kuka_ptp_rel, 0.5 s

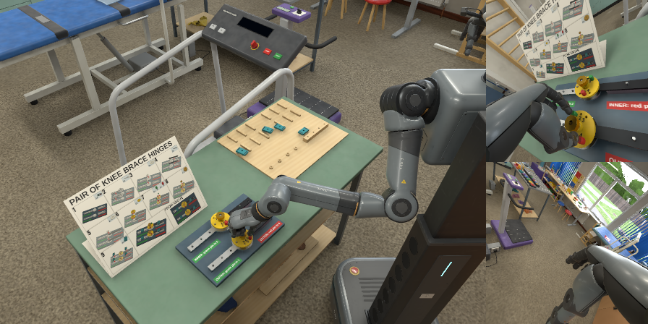R joints 86 79 -53 120 -102 99 -102, 472 -153 476, 0 -1 -100, 94 -34 0, 96, tips 17 -13 122, 29 106 123, 6 107 125, -18 107 121. L joints -42 -2 66 107 28 -56 15, -74 673 89, 0 -1 -100, -7 -100 1, 19, tips 17 -22 123, 26 -70 124, 6 -44 73, -13 -40 65. Torso joints 770. Base. Camera -823 680 1142, 72 -1 -70, -1 -100 0

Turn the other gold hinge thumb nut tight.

R: PTP_REL {A1 0.07, A2 -0.12, A3 -0.02, A4 -0.03, A5 -0.02, A6 0.09, A7 0.06}
L: PTP_REL {A1 17.34, A2 5.31, A3 2.32, A4 -8.23, A5 -37.97, A6 -29.59, A7 57.85}
L: GRIP(19.3)
L: SET_middle({middle_x 0.0, middle_y 0.4, middle_z 1.0})
L: SET_ring({ring_x 0.2, ring_y -0.1, ring_z 1.0})
